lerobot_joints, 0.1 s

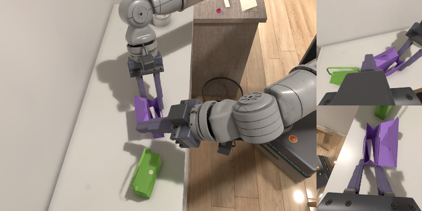R joints 9 191 216 25 -81 108, 901 -209 1069, 22 39 -89, 87 -50 0, 27. L joints -10 205 216 49 -54 -63, 976 -133 1156, 48 -70 -53, -82 -57 0, 0. Torso joints 794. Camera 1062 99 1615, -26 -46 -85, -78 62 -10
{"right_j1.pos": 9.3, "right_j2.pos": 190.9, "right_j3.pos": 215.6, "right_j4.pos": 25.2, "right_j5.pos": -80.8, "right_j6.pos": 108.5, "right_grip.pos": 34, "left_j1.pos": -9.6, "left_j2.pos": 204.7, "left_j3.pos": 216.5, "left_j4.pos": 49.0, "left_j5.pos": -53.7, "left_j6.pos": -62.7, "left_grip.pos": 0, "t1.pos": 793.8}

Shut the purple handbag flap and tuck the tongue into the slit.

{"right_j1.pos": 9.3, "right_j2.pos": 190.9, "right_j3.pos": 215.7, "right_j4.pos": 25.2, "right_j5.pos": -80.8, "right_j6.pos": 108.5, "right_grip.pos": 33, "left_j1.pos": -9.7, "left_j2.pos": 206.1, "left_j3.pos": 217.8, "left_j4.pos": 48.0, "left_j5.pos": -54.0, "left_j6.pos": -62.0, "left_grip.pos": 0, "t1.pos": 793.8}
